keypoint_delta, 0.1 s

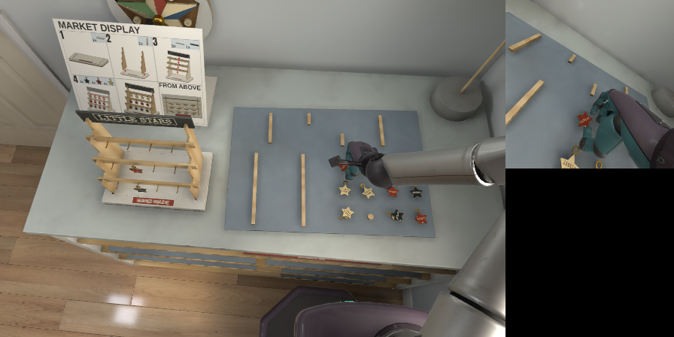R 242 966 405, -12 99 -6, 12 8 99, 14, tips 17 26 106, 17 68 108, 7 43 74, -10 40 65, -22 39 59. Base. Camera 988, -3 92 38, 100 4 0

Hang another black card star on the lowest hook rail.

R500497500499499495500500504t500500500i500500500m500500499r500501501l500500500 B500500500
